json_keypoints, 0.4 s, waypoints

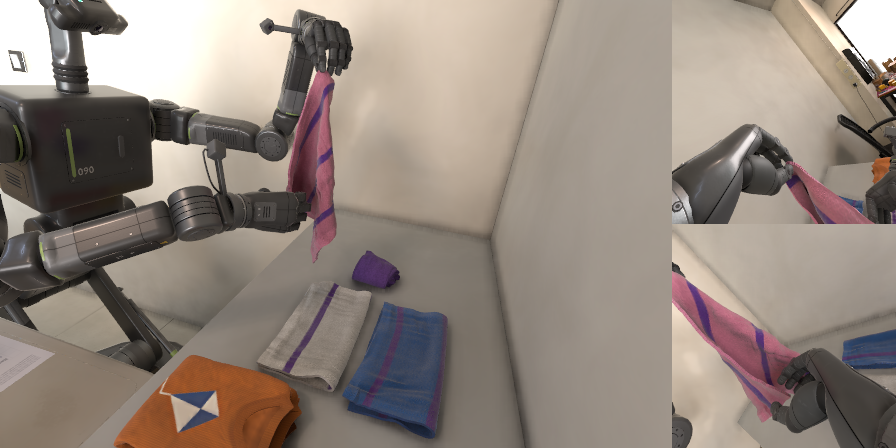R 561 82 1047, -36 91 -21, 93 37 0, 26, tips 15 27 124, 21 68 125, 4 69 125, -13 67 122, -27 69 109. L 586 155 1293, 45 -45 -77, -55 54 -64, 0, tips 17 -46 122, 22 -61 126, 4 -51 123, -13 -51 122, -28 -53 109. Base. Camera 954 -517 1304, -38 83 -40, 89 45 9
{"right": {"points": [604.3, -27.1, 1071.5, 539.2, 73.4, 1046.8, 582.1, 90.5, 1046.9], "thumb": [15.3, 27.3, 123.8], "index": [20.9, 68.0, 125.2], "middle": [4.0, 69.0, 125.2], "ring": [-12.7, 67.1, 121.8], "little": [-27.3, 69.2, 108.8]}, "left": {"points": [532.2, 209.5, 1385.5, 580.4, 160.5, 1286.7, 591.3, 149.6, 1299.4], "thumb": [17.4, -46.1, 122.2], "index": [22.0, -60.7, 126.4], "middle": [3.9, -51.3, 122.9], "ring": [-12.7, -50.7, 121.9], "little": [-27.6, -52.6, 109.1]}, "base": [0.0, 0.0, 0.000]}

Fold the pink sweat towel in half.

{"right": {"points": [602.6, -15.1, 1069.1, 536.6, 85.0, 1044.4, 581.5, 102.9, 1044.4], "thumb": [15.2, 24.5, 124.0], "index": [20.9, 68.2, 125.2], "middle": [3.8, 69.3, 125.2], "ring": [-12.7, 69.1, 121.8], "little": [-27.2, 71.1, 108.7]}, "left": {"points": [532.0, 209.5, 1385.7, 580.2, 160.5, 1286.9, 591.1, 149.6, 1299.6], "thumb": [17.8, -61.8, 114.6], "index": [20.4, -43.9, 120.2], "middle": [3.9, -51.1, 122.8], "ring": [-12.7, -50.6, 121.9], "little": [-27.6, -52.5, 109.1]}, "base": [0.1, 0.0, 0.000]}
